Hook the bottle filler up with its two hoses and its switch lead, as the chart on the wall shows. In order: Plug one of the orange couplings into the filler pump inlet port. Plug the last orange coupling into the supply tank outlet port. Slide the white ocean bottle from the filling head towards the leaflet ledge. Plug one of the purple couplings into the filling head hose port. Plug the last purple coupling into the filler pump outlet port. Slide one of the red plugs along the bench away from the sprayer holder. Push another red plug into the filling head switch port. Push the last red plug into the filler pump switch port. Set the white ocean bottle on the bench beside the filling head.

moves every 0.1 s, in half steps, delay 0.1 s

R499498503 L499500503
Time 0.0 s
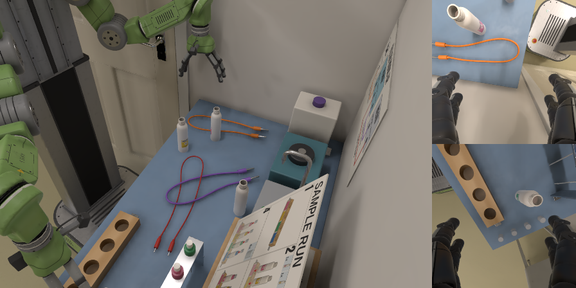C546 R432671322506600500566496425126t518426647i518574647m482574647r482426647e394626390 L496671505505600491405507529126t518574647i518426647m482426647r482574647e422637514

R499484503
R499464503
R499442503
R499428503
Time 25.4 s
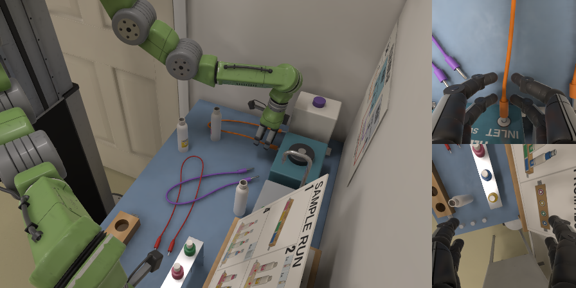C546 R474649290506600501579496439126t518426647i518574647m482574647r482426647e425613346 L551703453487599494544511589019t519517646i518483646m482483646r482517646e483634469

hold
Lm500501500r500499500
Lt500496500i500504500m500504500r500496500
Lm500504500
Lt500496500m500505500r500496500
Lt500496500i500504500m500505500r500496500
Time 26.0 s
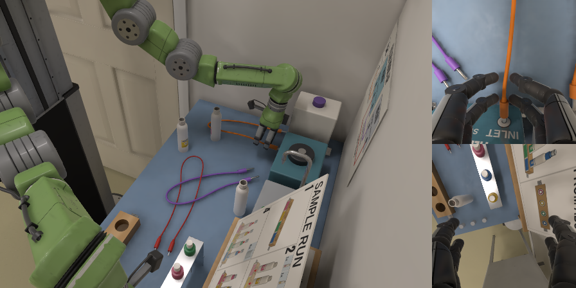C546 R474649290506600501579496439126t518426647i518574647m482574647r482426647e425613346 L551703453486599494544511589013t519514646i518485646m482486646r482515646e483634469

Lt500496500i500504500m500505500r500496500
Lt500496500i500504500m500505500r500496500
Lt500496500i500504500m500501500r500498500
Lt500496501i500504501r500501500
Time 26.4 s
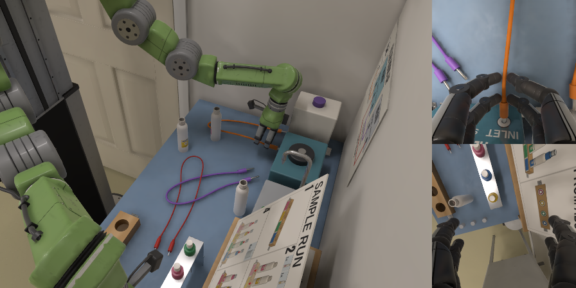C546 R474648290506600501579496439126t518426647i518574647m482574647r482426647e425613346 L551703453486599494544511589005t519510646i518489646m482490647r482512647e483634469

Lt500495500i500505500
Lt500494500i500506500
Lt500492499i500508499
Lt500497499i500506499
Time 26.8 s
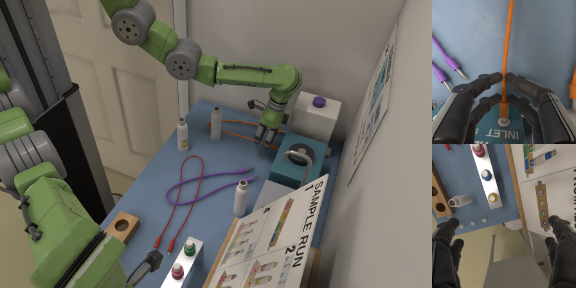C546 R474649290506600501579496439126t518426647i518574647m482574647r482426647e425613346 L551703453486599494544511589002t519509648i518490648m482490647r482512647e483634469

Lt500487494i500517492m500515494r500486495
Lt500479488i500528484m500525487r500475488
Lt500478488i500528484m500525487r500476488
hold
L502498500
L505496497
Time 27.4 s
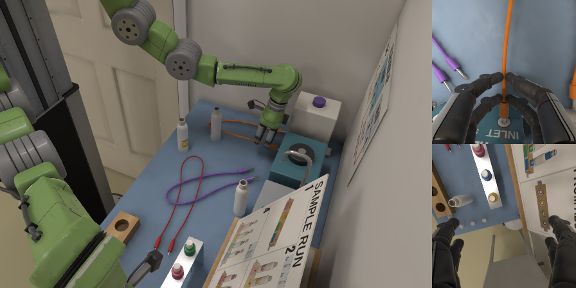C546 R474648290506600501579496439126t518426647i518574647m482574647r482426647e425613346 L551703453486599494544511589001t519508649i518492648m482492646r482510646e483634469

L509494496t500477488i500529483m500525486r500476487
L515494495t500474485i500534479m500530482r500471483
L517494492t500471482i500538474m500534478r500467479
L521494491t500468479i500541470m500538474r500463475
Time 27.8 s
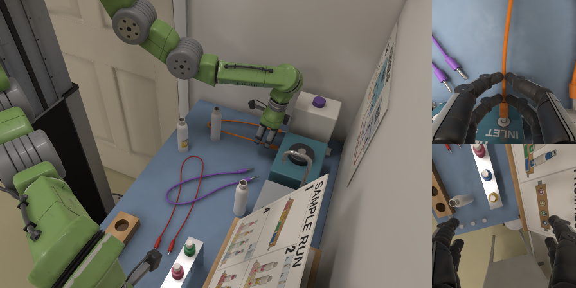C546 R473648290506600501579496439126t518426647i518574647m482574647r482426647e425613346 L551703453485599495544511589001t519508648i518492648m482492646r482510646e485633469

L524494489t500465476i500545465m500541469r500460471
L526492488t500463474i500547461m500544465r500457467
L530492487
L534492486
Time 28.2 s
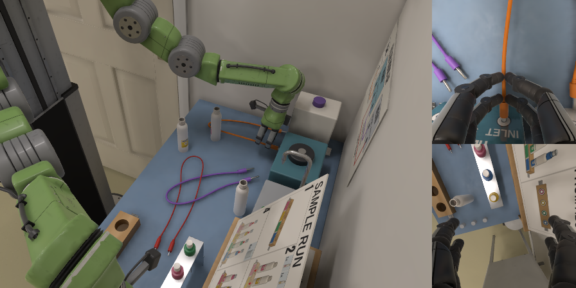C546 R473648290506600501579496439126t518426647i518574647m482574647r482426647e425613346 L552703453485599495544511589000t519508648i518492648m482492646r482509646e487631468

Lt500466477i500544466m500541469r500460471
L517494492t500468479i500541470m500539473r500463474
Lt500470481i500538473m500536476r500466477
Lt500474485i500533479m500531482r500471483
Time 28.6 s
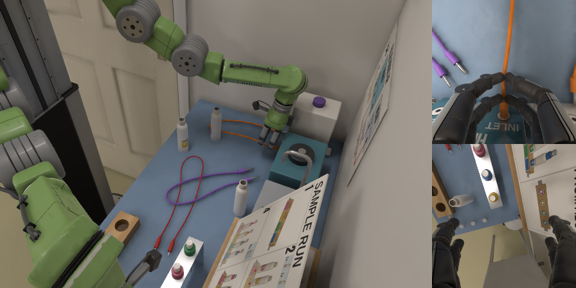C546 R473648290506600501579496439126t518426647i518574647m482574647r482426647e425613346 L554702452485599495544511589000t519507648i518493647m482492646r482509646e489630468

Lt500478488i500528484m500525486r500476487
L513496493t500480490i500525486m500523488r500479489
L507498496t500479489i500526485m500524487r500478488
L502498500t500478488i500527484m500525486r500476487
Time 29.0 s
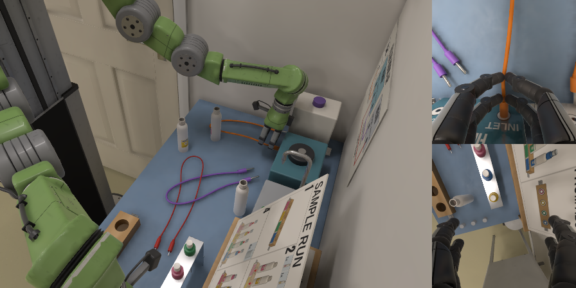C546 R473648290506600501579496439126t518426647i518574647m482574647r482426647e425613346 L554702452485599495544511589000t519508648i518493647m482492647r482509646e489630468

L498500500i500529483m500526485r500475486
L496500501i500528484m500525486r500476487
Lt500480490i500525486m500523488r500478489
L498500500t500479489i500527485m500524487r500477488
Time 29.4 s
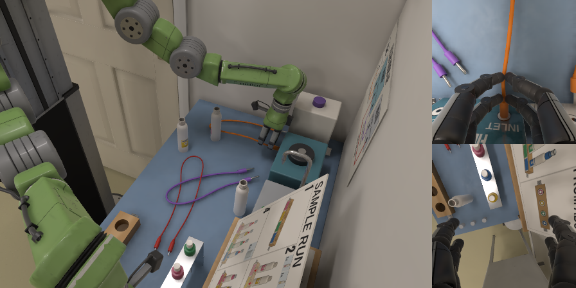C546 R474649290506600501579496439126t518426647i518574647m482574647r482426647e425613346 L554703452486599495544511589000t519508648i518493647m482492646r482509646e487632468

Lt500481491i500523488m500520490r500481491
Lt500483492i500521490m500518491r500483492
Lt500488494i500515492m500514494r500487494
Lt500499496i500503496m500502497r500498497
Lt500508498i500492499m500492500r500507500
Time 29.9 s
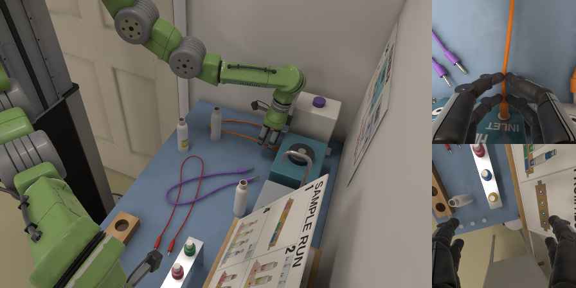C546 R474649290506600501579496439126t518426647i518574647m482574647r482426647e425613346 L554702452487599494544511589000t519508648i518493648m482492647r482510646e486632468

Lt500510499i500489500m500490500r500508501
Lt500509500i500488501m500490501r500509501
Lt500504500i500493500m500495500r500505500
Li500498500m500499500r500502500
